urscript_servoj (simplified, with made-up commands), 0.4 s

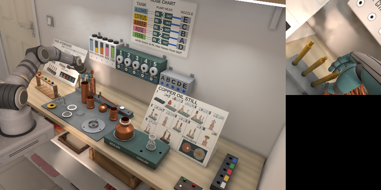R joints -34 62 -21 61 10 24 16, 653 224 875, 0 0 -100, 100 9 0, 27, tips 12 20 105, 20 59 105, 5 60 105. Torso joints 572. Base. Camera -276 -867 1590, 73 48 -49, 59 -81 9
servoj([-0.5862, 1.0836, -0.3658, 1.0564, 0.1811, 0.4251, 0.2785])
rq_move(169)
set_thumb([0.012, 0.020, 0.105])
set_index([0.020, 0.059, 0.105])
set_middle([0.005, 0.060, 0.105])
set_torso([0.572])
set_base([0.000, 0.000, 0.0000])

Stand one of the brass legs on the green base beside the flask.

servoj([-0.5852, 1.0929, -0.3641, 1.0561, 0.1820, 0.4149, 0.2800])
set_thumb([0.012, 0.019, 0.105])
